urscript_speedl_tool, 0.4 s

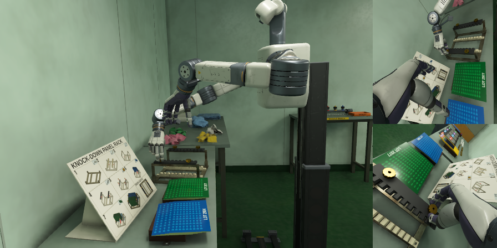R -145 384 1312, 0 100 1, -8 1 -100, 19, tips 14 31 124, 24 65 125, 6 65 124, -10 40 65, -22 39 59. L -27 161 1023, 0 100 1, 57 1 -82, 96, tips 15 12 123, 21 -106 124, 4 -106 125, -13 -107 122, -28 -104 102. Base. Camera 1336, -1 16 99, 100 5 0

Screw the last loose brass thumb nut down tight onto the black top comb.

speedl(in_tool([0.000, 0.000, 0.000, -0.01, 0.00, 1.23]), a=5) # right
rq_move(247) # right
set_thumb([0.002, 0.009, -0.005]) # right
set_index([-0.001, -0.011, -0.003]) # right
set_middle([0.000, -0.008, -0.003]) # right
set_ring([0.000, 0.000, -0.009]) # right
set_little([0.001, 0.003, -0.006]) # right
speedl(in_tool([0.000, 0.000, 0.000, 0.00, 0.00, 0.00]), a=5) # left
rq_move(0) # left
set_thumb([0.000, 0.000, 0.000]) # left
set_index([0.000, 0.000, 0.000]) # left
set_middle([0.000, 0.000, 0.000]) # left
set_ring([0.000, 0.000, 0.000]) # left
set_little([0.000, 0.000, 0.000]) # left
set_base([0.000, 0.000, 0.000])
